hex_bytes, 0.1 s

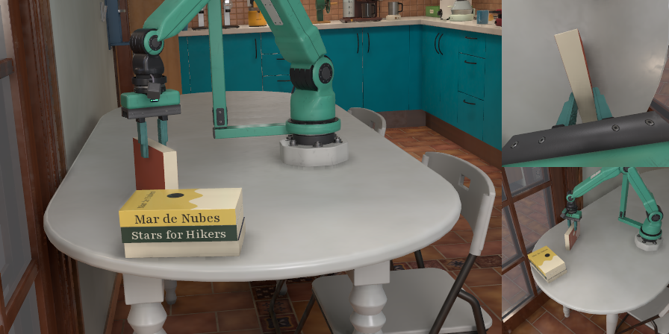R -213 309 1449, -1 100 -1, -89 -2 -45, 28. Camera 420, -1 24 97, 100 4 0

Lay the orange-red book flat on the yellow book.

8028077FF79A84D99DFFF
